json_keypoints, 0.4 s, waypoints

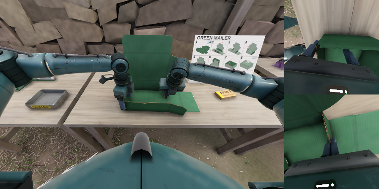R 485 -144 825, 31 -1 -95, -4 -100 0, 2. L 433 81 830, -1 0 -100, 97 -23 -1, 80. Base. Head 0 46. Camera 110 0 1207, 70 0 -72, -1 -100 0
{"right": {"points": [448.1, -142.6, 938.6, 485.7, -132.9, 824.5, 484.8, -155.1, 824.5]}, "left": {"points": [434.5, 80.8, 949.7, 482.2, 69.4, 829.2, 384.6, 92.5, 830.2]}, "base": [0.0, 0.0, 0.000], "head": [-0.006, 0.799]}

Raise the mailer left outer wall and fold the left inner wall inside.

{"right": {"points": [448.9, -143.0, 937.1, 486.1, -134.5, 822.9, 485.2, -154.5, 822.9]}, "left": {"points": [433.7, 91.1, 947.0, 484.3, 76.5, 826.6, 381.0, 106.0, 827.5]}, "head": [-0.008, 0.799]}
